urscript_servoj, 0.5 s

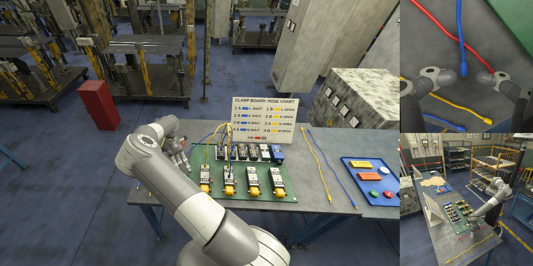R joints -44 73 -51 80 40 74 115, 659 149 38, -9 1 -100, -91 -40 8, 27, tips 0 -26 158, 30 122 160, 0 24 160, -30 125 157. Torso joints 893. Base. Head -13 45. Camera 20 139 904, 69 -16 -71, -22 -97 0
servoj([-0.7598, 1.2717, -0.8908, 1.3881, 0.6930, 1.2922, 2.0097])
rq_move(209)
set_thumb([0.000, -0.026, 0.158])
set_index([0.030, 0.122, 0.160])
set_middle([0.000, 0.024, 0.160])
set_ring([-0.030, 0.125, 0.157])
set_torso([0.893])
set_base([0.000, 0.000, 0.0000])
set_head([-0.2253, 0.7887])

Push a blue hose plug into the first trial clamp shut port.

servoj([-0.7568, 1.3047, -0.8620, 1.3770, 0.7206, 1.2478, 1.9839])
set_index([0.030, 0.126, 0.156])
set_middle([0.000, 0.025, 0.160])
